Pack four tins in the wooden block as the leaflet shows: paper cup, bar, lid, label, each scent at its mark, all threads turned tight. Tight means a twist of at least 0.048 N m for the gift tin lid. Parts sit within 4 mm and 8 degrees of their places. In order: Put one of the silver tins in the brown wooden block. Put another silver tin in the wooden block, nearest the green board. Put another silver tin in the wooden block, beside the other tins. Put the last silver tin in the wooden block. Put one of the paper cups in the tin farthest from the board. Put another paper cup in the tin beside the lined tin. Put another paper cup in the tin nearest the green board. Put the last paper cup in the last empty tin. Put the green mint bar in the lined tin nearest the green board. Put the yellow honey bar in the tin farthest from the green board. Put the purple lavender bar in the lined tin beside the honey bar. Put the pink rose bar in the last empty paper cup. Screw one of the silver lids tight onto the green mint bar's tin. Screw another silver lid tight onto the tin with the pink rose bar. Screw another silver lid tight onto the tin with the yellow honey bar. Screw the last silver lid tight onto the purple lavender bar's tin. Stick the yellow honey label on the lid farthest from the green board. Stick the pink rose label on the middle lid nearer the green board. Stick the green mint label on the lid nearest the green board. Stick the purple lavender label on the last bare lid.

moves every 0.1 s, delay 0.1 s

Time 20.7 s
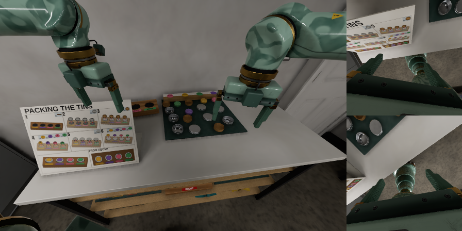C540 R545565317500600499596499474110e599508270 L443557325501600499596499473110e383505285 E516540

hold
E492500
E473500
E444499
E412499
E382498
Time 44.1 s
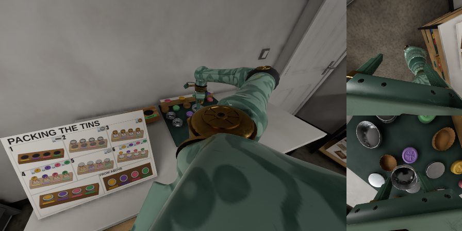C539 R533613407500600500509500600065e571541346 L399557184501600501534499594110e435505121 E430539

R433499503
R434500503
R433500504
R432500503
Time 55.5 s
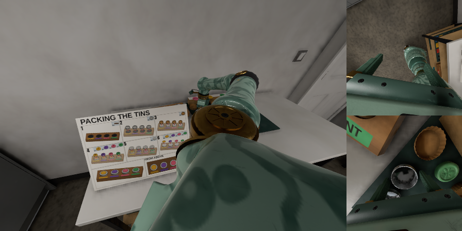C539 R545631417500600500534500594079e562547353 L399557184501600501534499594110e435505121 E430539

R500500500500500500481
hold
hold
hold
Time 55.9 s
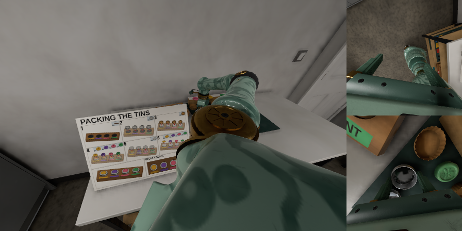C539 R545631417500600500534500594065e562547353 L399557184501600501534499594110e435505121 E430539

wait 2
R500483500
R496465499
R479457497
R459461496
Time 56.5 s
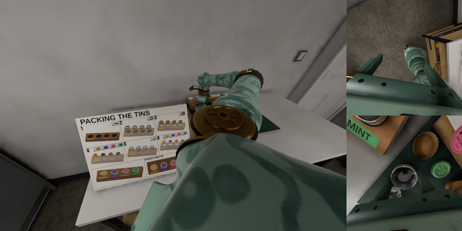C539 R544622416500600500534500594065e564545351 L399557184501600501534499594110e435505121 E430539

R441472496e486495509
R433484496e477501515
R429493495e470503518
R429497495e465504519
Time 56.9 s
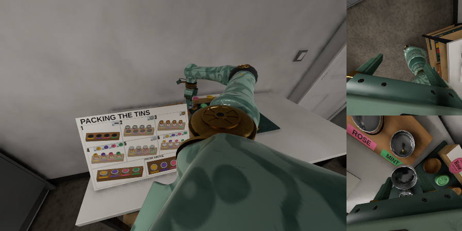C539 R520612415501600500534499594065e560542354 L399557184501600501534499594110e435505121 E430539

R430499495e461506518
R429500495
R430500495
R429500495500500501500
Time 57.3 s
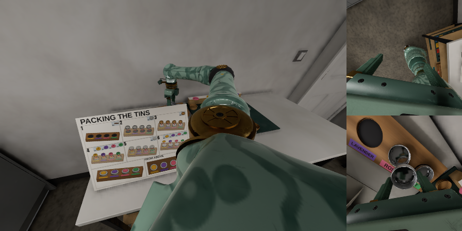C539 R491612413501600500534500594065e543544362 L399557184501600501534499594110e435505121 E430539

R430500495
R433500495
R444500495e450502502
R458499496
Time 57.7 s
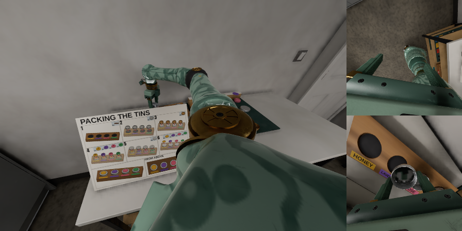C539 R463612411500600499534500594065e521548366 L399557184501600501534499594110e435505121 E430539

R478498499
hold
hold
R501500500
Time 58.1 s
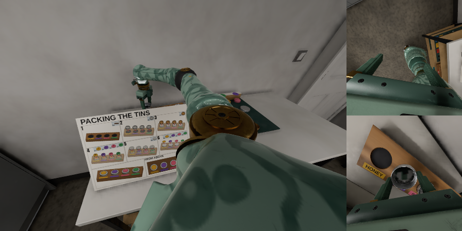C539 R454612411500600500534500594065e510548365 L399557184501600501534499594110e435505121 E430539

hold
hold
hold
hold
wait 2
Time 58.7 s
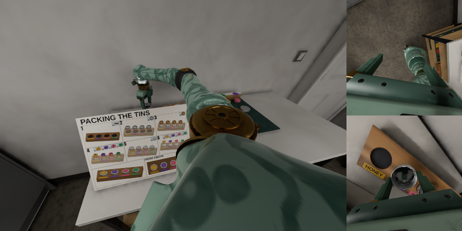C539 R454612410500600500534500594065e510548365 L399557184501600501534499594110e435505121 E430539

hold
R507508497
R514516495
R516520495
R513517497
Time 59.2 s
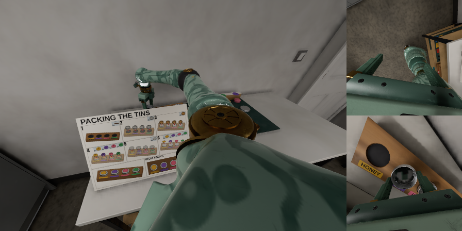C539 R458617409500600500534500594065e513549366 L399557184501600501534499594110e435505121 E430539

R507515498
R503512499
R500510499
R501509499
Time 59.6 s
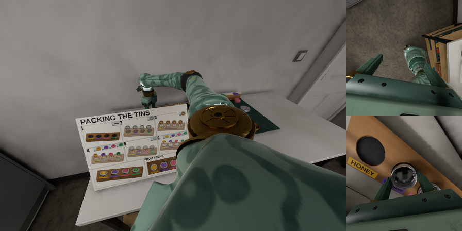C539 R460623409500600500534500594065e516551366 L399557184501600501534499594110e435505121 E430539

hold
R500501500
hold
hold
R500500500500500500511
